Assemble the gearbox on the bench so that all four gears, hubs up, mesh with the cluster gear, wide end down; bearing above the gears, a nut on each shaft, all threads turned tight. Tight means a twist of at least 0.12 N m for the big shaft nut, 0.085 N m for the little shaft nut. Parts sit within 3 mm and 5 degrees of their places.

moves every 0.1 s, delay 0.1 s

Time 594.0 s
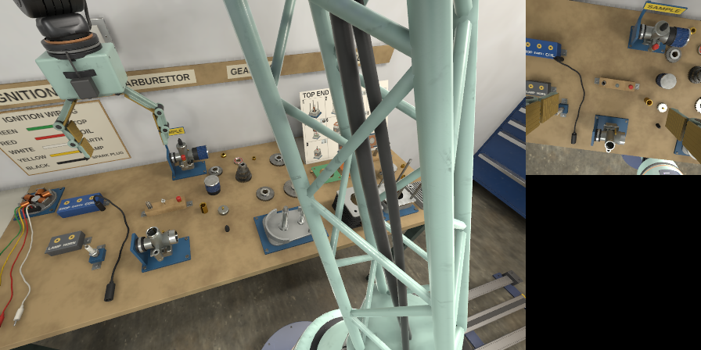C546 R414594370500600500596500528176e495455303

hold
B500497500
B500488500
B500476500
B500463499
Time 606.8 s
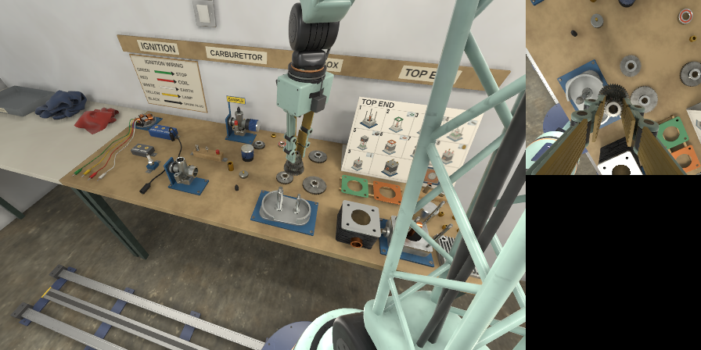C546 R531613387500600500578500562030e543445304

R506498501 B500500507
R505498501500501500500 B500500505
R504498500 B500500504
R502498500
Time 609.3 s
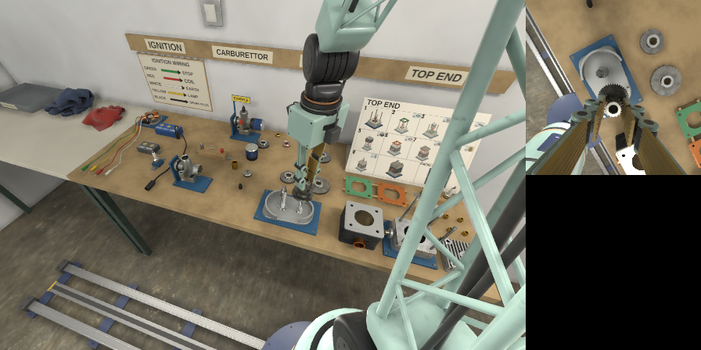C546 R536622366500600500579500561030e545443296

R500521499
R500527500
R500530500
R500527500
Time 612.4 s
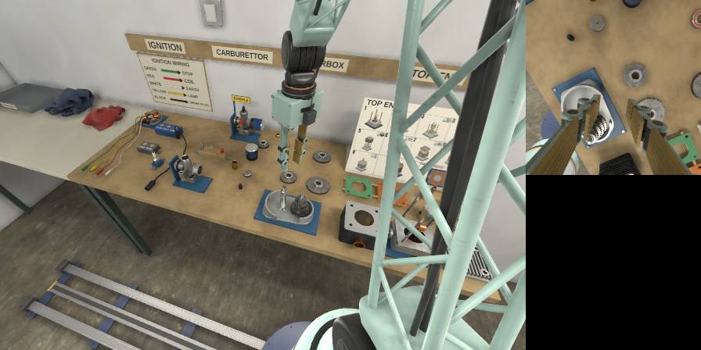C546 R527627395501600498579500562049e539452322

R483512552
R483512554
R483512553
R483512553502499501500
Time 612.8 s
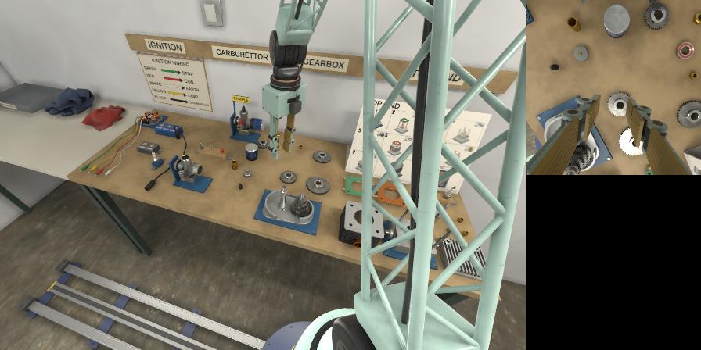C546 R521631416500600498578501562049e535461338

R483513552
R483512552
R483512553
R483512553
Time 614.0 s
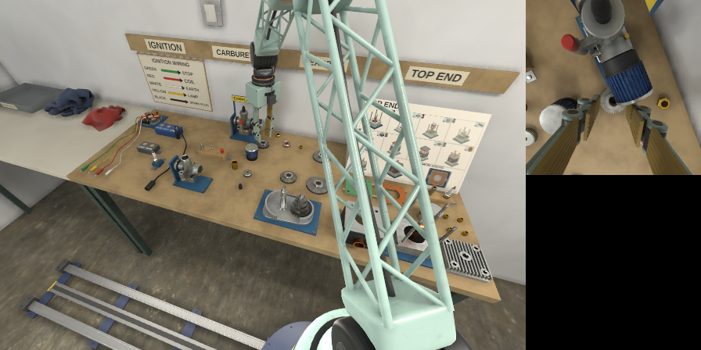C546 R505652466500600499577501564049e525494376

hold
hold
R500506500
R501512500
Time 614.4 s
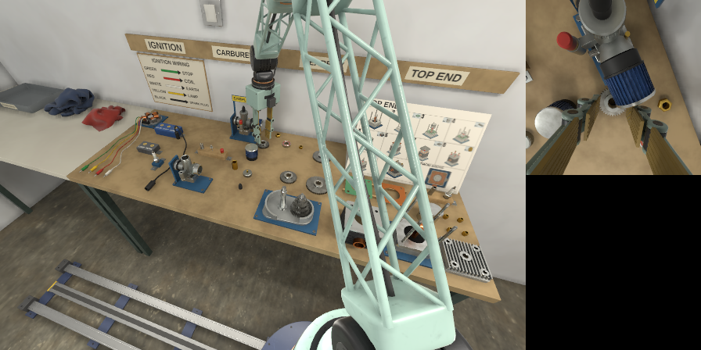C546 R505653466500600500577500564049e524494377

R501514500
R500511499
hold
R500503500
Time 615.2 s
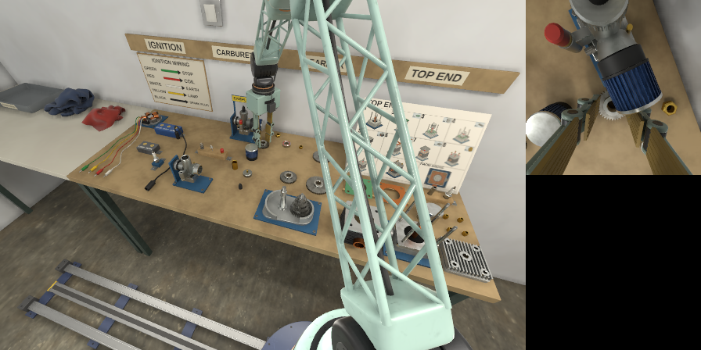C546 R505658466500600500577500564047e524496379

R500500500500500500460
R500500500500500500490
R500500500500500500490
R500500500500500500490
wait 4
R501494499
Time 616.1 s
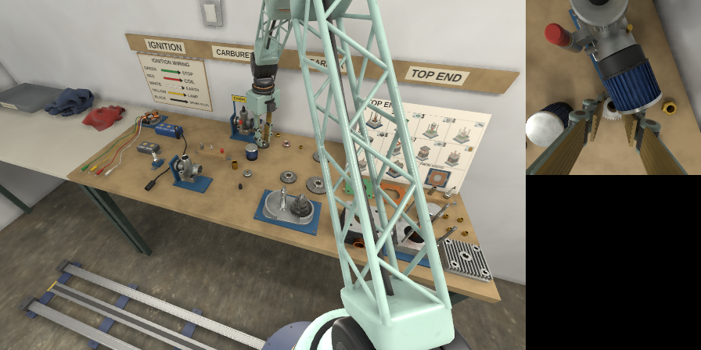C546 R505658466500600500577500564034e524496379

R502487497
R509480489
R516477479
R520474468500499500500
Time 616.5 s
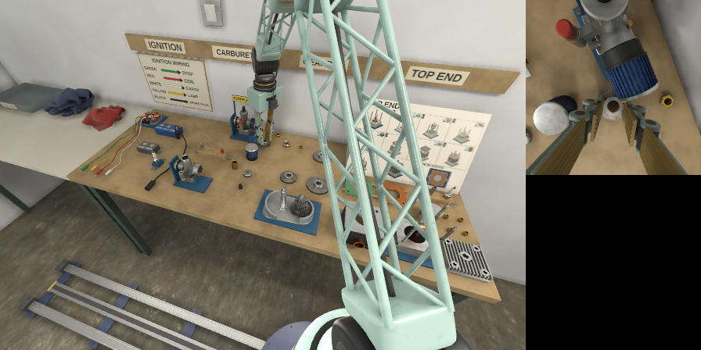C546 R508653463500600501577500564034e525493376

R520473460499498500500
R515476453498497500500
R509478449498497499500
R506480448498497499500
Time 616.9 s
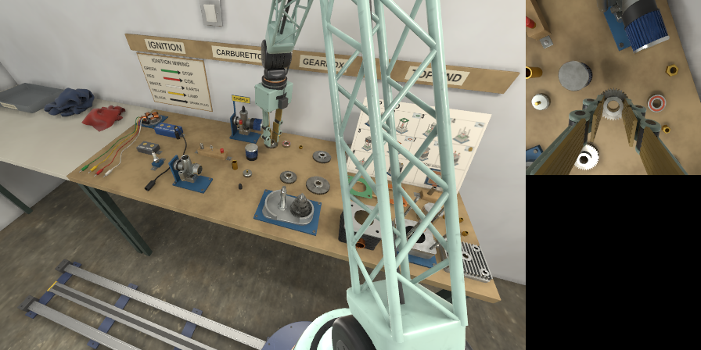C546 R514643446499600502575500566034e531479362

R505481448497496499500
R505481448497496500500
R504481448497496500500
R505481448498496499500
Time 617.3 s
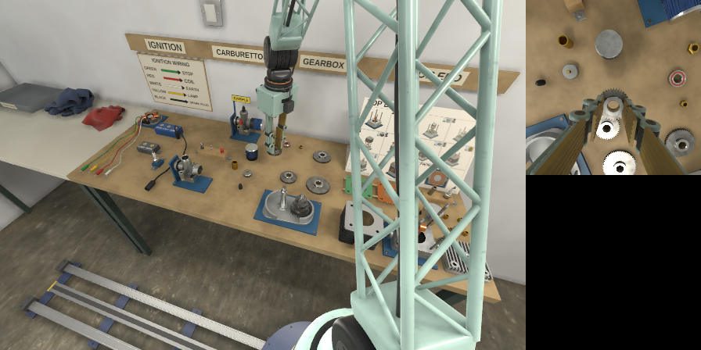C546 R517635424499600502572499570034e533466346

R505482448497496499500
R505481448497496500500
R505481448497496500500
R505483447498496500500
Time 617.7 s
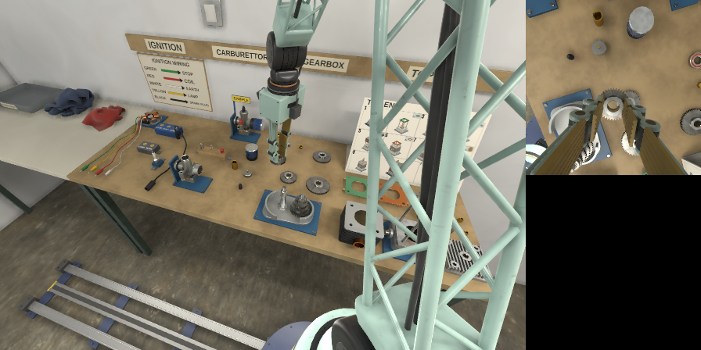C546 R519628403499600502568499574034e535455328

R505485447498496500500
R505490449498496500500
R504494453497497499500
R503500462497497499500
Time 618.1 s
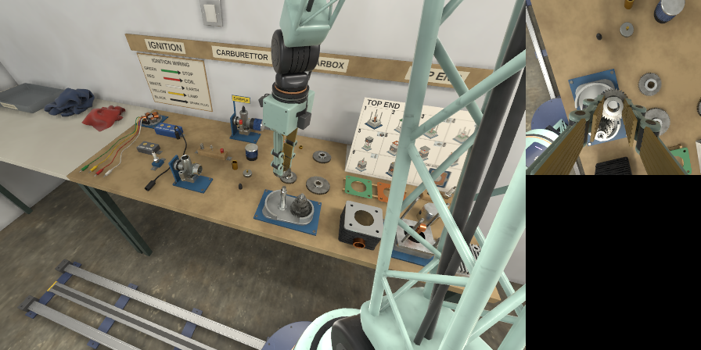C546 R521623382499600503564499577034e538447309

R503503471
R502507483
R500507493498499500500
R500505499
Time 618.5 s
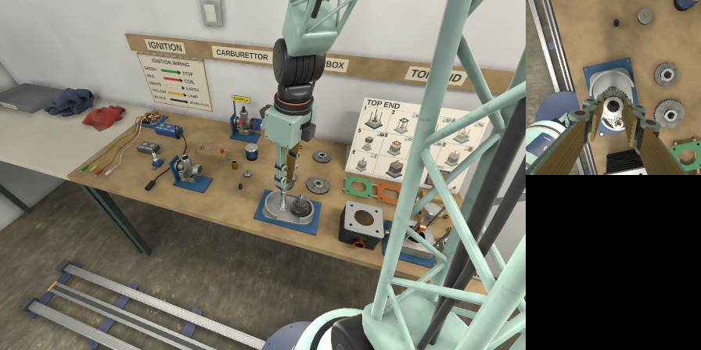C546 R522625371500600501562499579034e539445302

hold
hold
hold
R499504500
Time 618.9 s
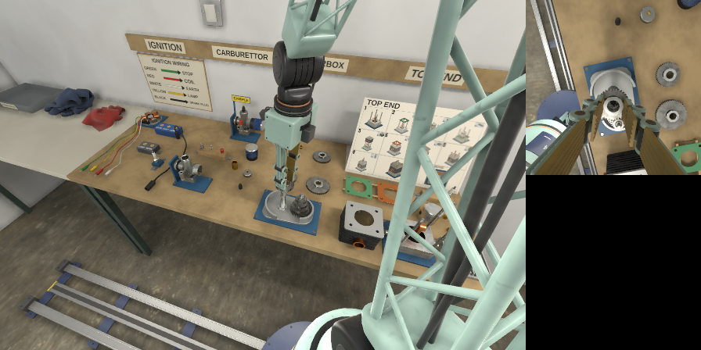C546 R522626371500600500561500579034e538445304

R499508500
R500512500
R500513500
R500515500
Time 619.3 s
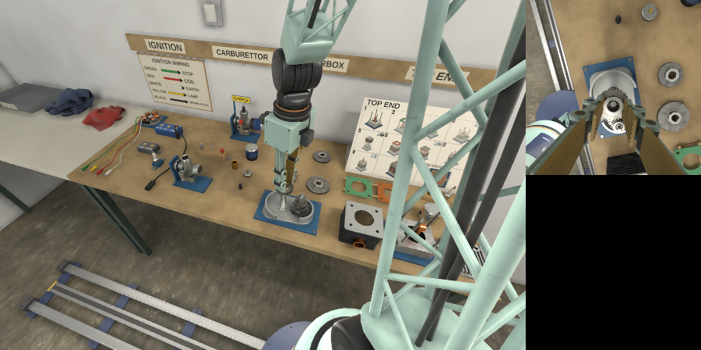C546 R522629371500600500561500579034e538446307

R500517499
R500523500
R500529500
R500532500
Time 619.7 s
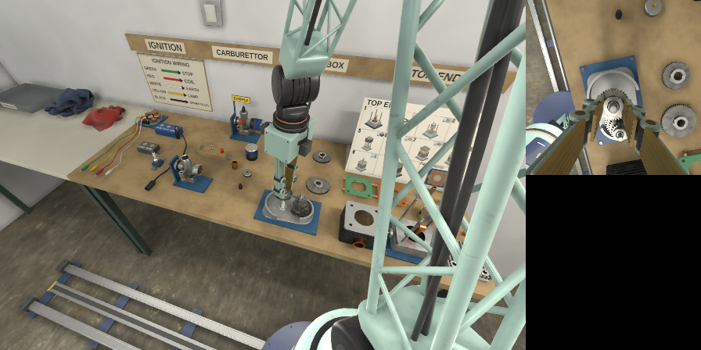C546 R521638371500600500561500579034e536449315

R500530500
R500523500
R500517500
R500511499
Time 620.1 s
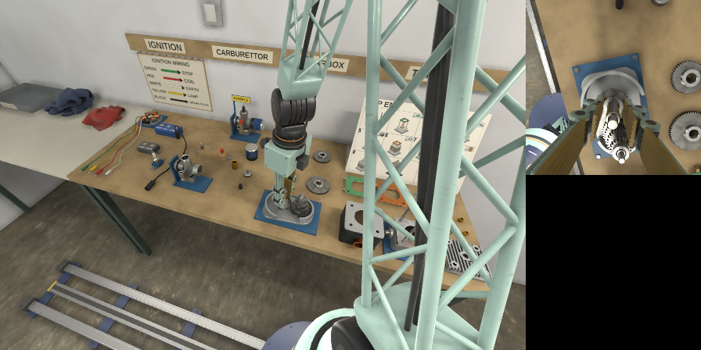C546 R522650371500600500561500579034e532455327

R500508500500500500500
hold
R500501500
hold
hold
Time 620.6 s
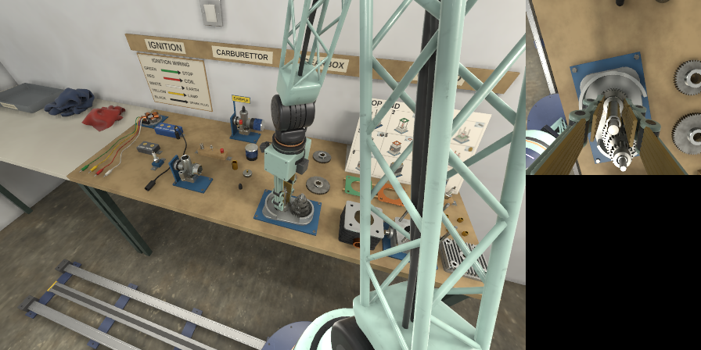C546 R522652371500600500561500579034e532457331

R500501500500500500512
hold
hold
hold
hold
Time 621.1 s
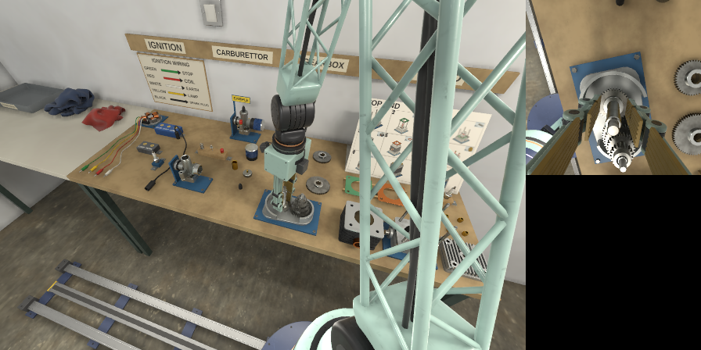C546 R522653371500600500561500579046e531457331

hold
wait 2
R500494500
R500486500
R500472500
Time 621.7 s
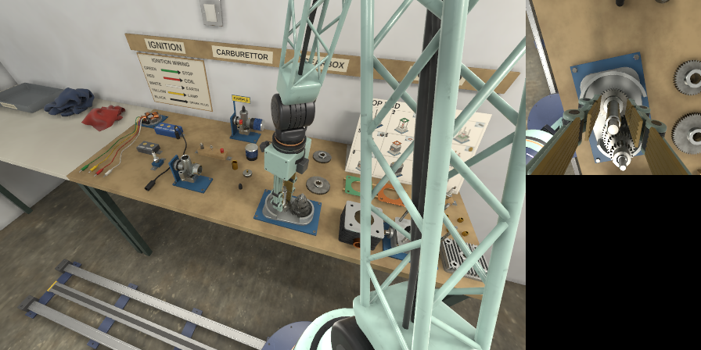C546 R522651371500600500561500579046e532457330

R500462500
R500454500500500500500
R501453503500500500503
R503460511
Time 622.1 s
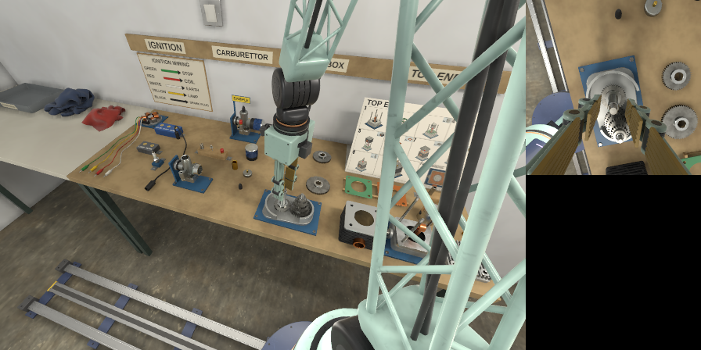C546 R522635371500600501561500579046e536450315

R505471522
R507488536
R510500545
R511513550
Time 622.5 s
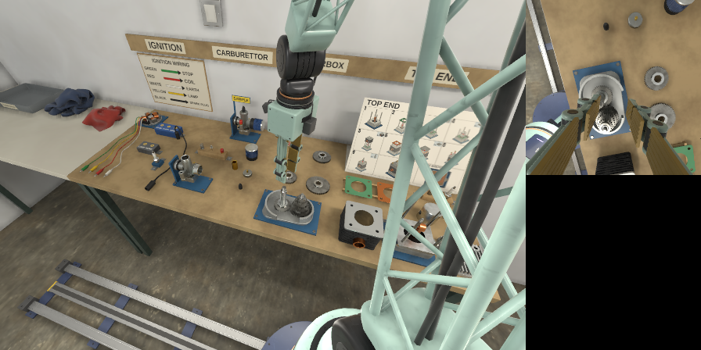C546 R524625381499600500561500579049e539447309

R512521549
R511528546
R510533542
R507536534
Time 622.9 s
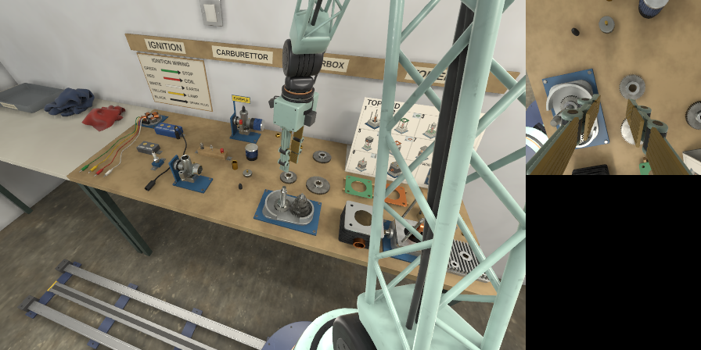C546 R528634401499600498561502579049e539455328

R506538527
R504534516
R502529509
R501520503
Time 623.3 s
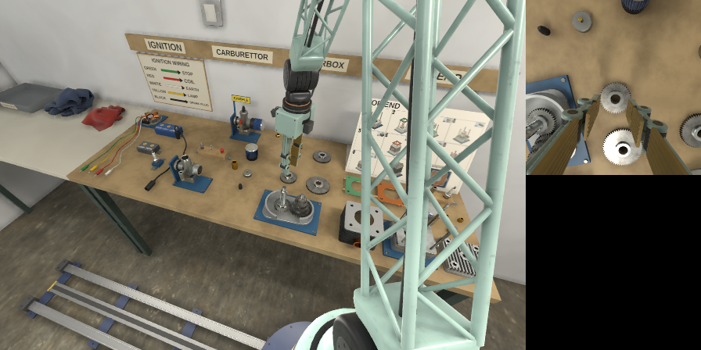C546 R531648410499600498561502579049e539465345

R501513502
R500506500
hold
hold
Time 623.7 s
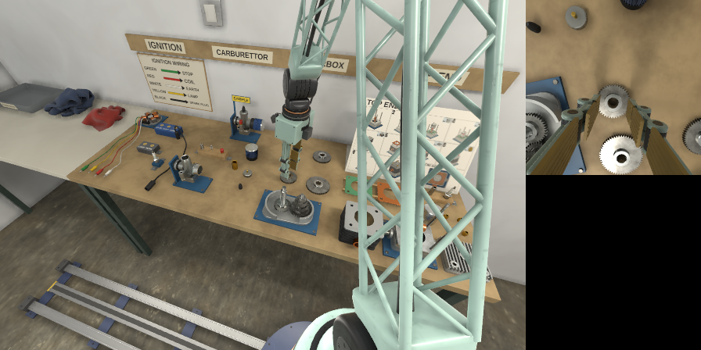C546 R531653411500600500561500579049e539468350

hold
R500506500
R501512500
R501514501
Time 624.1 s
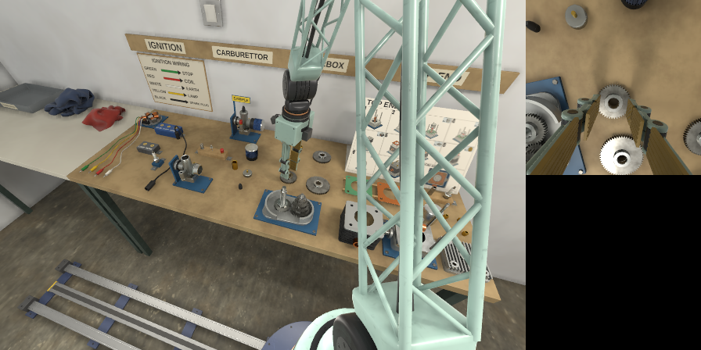C546 R531654411500600500561500579049e538468350

R500510500
R500505500
R500502500
hold
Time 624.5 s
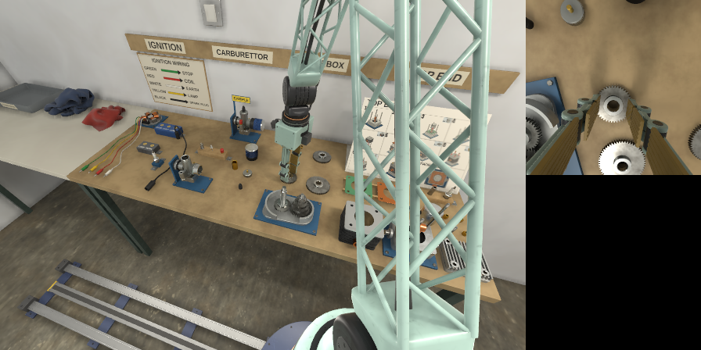C546 R531658411500600500561500579049e538471354

R500500500500500500460
R500500500500500500460
R500500500500500500460
R500500500500500500461
hold
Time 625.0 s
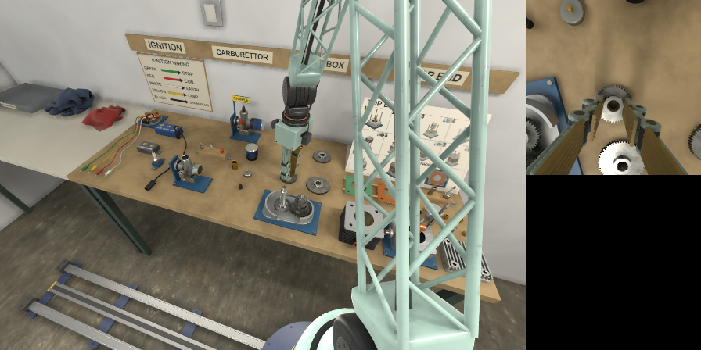C546 R531658411500600500561500579035e538471354

hold
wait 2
R500494500
R500485500
R499471498
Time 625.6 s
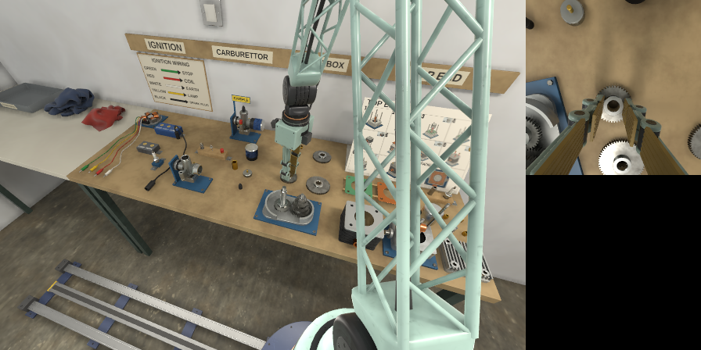C546 R531657410500600500561500579035e538470353

R498460494
R496454485
R495454475
R493458467
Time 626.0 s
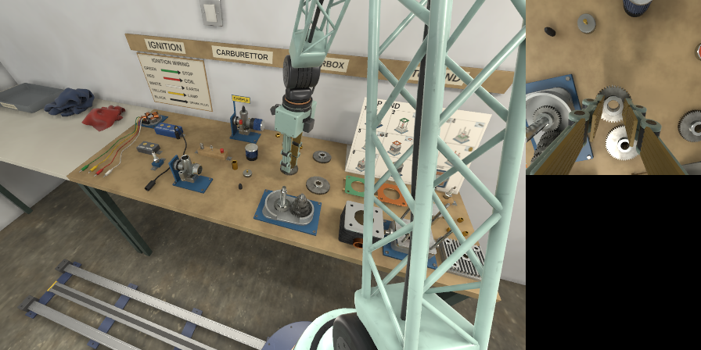C546 R530641406500600501561500579035e539462340

R492462462
R490468458
R490473454
R490483454
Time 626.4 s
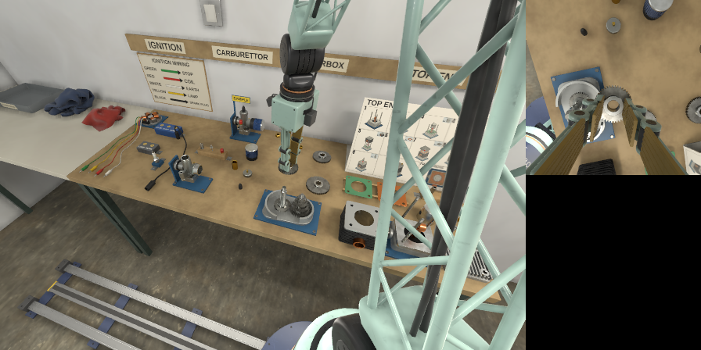C546 R526626391500600502561498579035e539451319

R490491456
R491499463
R494503471
R497507484
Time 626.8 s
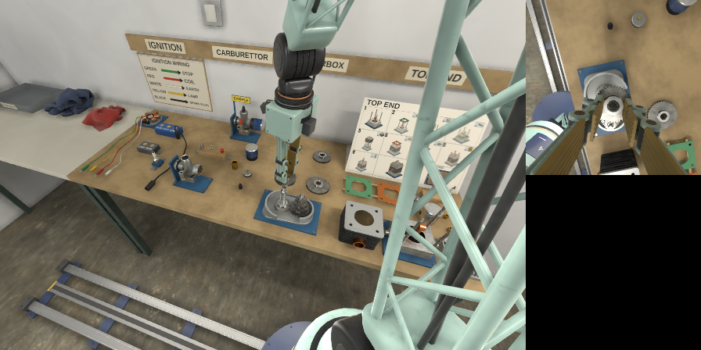C546 R522623374500600502561498579035e539445303

R499508493
R499506499
hold
hold
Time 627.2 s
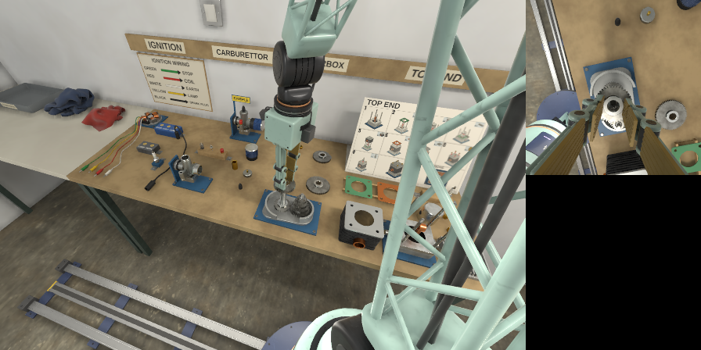C546 R522626371500600500561500579035e539445303

hold
R500504499
R500508499
R500513500
R500514500
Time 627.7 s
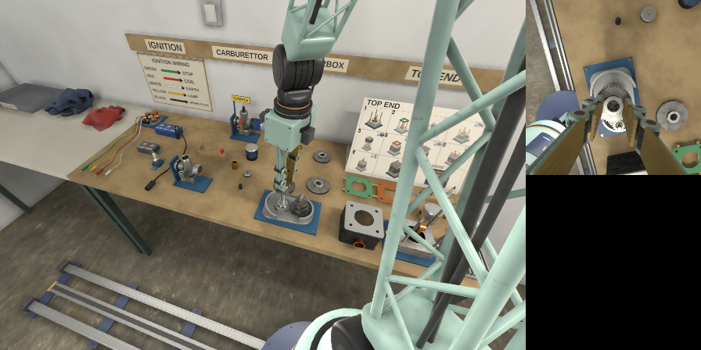C546 R522627371500600500561500579035e538446305

R500517500
R500519499
R500525500
R500529500
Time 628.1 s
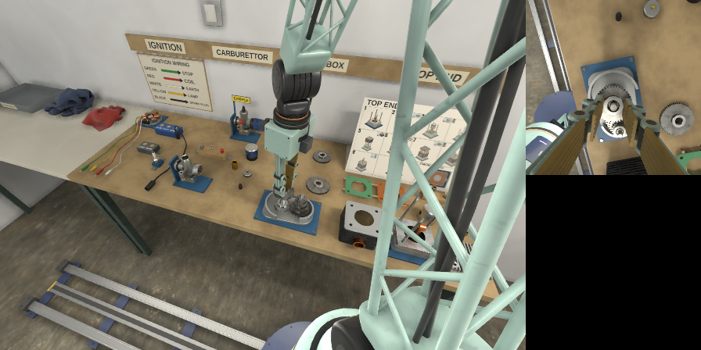C546 R522635371500600500561500579035e536448312

R500528500
R500520499
R500512500
R500508500
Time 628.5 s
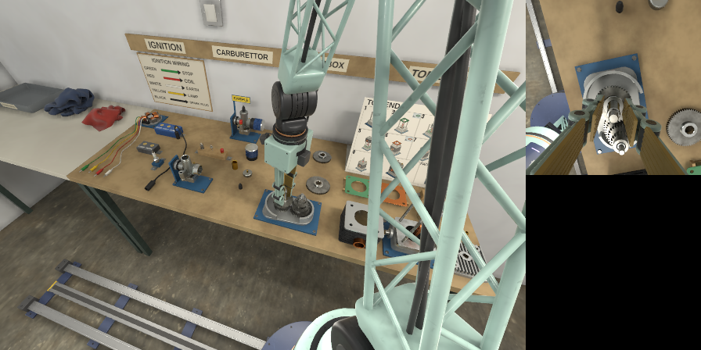C546 R522646371500600500561500579035e533453324

hold
R500501500
hold
hold
R500501500500500500511
